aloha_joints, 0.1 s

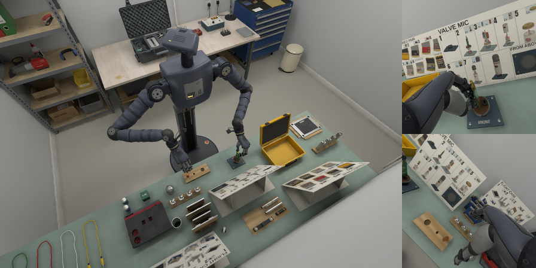R joints 22 66 -40 137 37 -70 49, 414 -227 1039, 0 1 -100, 97 23 0, 96, tips 15 -12 123, 21 106 124, 4 106 125, -13 107 122, -28 104 102. L joints 6 41 -42 115 -3 -53 81, 472 159 904, 22 -32 -92, -96 -24 -14, 11, tips 16 -34 124, 24 -60 126, 5 -59 125, -10 -43 56, -22 -41 51. Torso joints 840. Base. Camera 972 -372 2153, -51 24 -82, 46 89 -3
[0.100, 0.720, -0.741, 2.008, -0.058, -0.924, 1.407, 0.11, 0.016, -0.034, 0.124, 0.024, -0.060, 0.126, 0.005, -0.059, 0.125, -0.010, -0.043, 0.056, -0.022, -0.041, 0.051, 0.393, 1.155, -0.703, 2.392, 0.648, -1.217, 0.849, 1.00, 0.015, -0.012, 0.123, 0.021, 0.106, 0.124, 0.004, 0.106, 0.125, -0.013, 0.107, 0.122, -0.028, 0.104, 0.102, 0.840, 0.000, 0.000, 0.000]

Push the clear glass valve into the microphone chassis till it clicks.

[0.098, 0.715, -0.742, 1.993, -0.062, -0.914, 1.407, 0.00, 0.016, -0.047, 0.119, 0.023, -0.053, 0.123, 0.006, -0.052, 0.122, -0.010, -0.042, 0.056, -0.021, -0.041, 0.051, 0.395, 1.152, -0.704, 2.390, 0.649, -1.219, 0.847, 1.00, 0.015, -0.012, 0.123, 0.021, 0.106, 0.124, 0.004, 0.106, 0.125, -0.013, 0.107, 0.122, -0.028, 0.104, 0.102, 0.840, 0.000, 0.000, 0.000]
